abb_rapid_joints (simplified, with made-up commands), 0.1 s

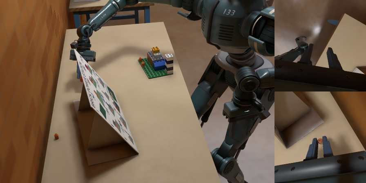R joints 85 63 -106 74 -57 44 -53, 574 -381 81, 41 41 -81, 73 -68 2, 14. L joints 120 81 -121 116 -86 87 -74, 371 379 167, 0 0 -100, 95 -31 0, 39. Torso joints 332. Base. Camera 1125 949 977, -44 -69 -58, -82 56 -4
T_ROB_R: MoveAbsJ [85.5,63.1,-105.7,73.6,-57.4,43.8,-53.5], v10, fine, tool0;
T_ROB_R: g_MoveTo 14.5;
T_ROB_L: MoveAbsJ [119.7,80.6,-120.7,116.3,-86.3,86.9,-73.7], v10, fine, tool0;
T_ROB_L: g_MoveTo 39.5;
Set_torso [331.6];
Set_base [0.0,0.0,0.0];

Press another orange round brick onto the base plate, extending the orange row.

T_ROB_R: MoveAbsJ [84.5,70.6,-103.9,80.0,-56.6,50.3,-63.7], v400, fine, tool0;
T_ROB_R: g_MoveTo 8.4;
T_ROB_L: MoveAbsJ [119.7,80.6,-120.7,116.4,-86.3,87.0,-73.6], v10, fine, tool0;
Set_base [0.0,-0.2,0.0];
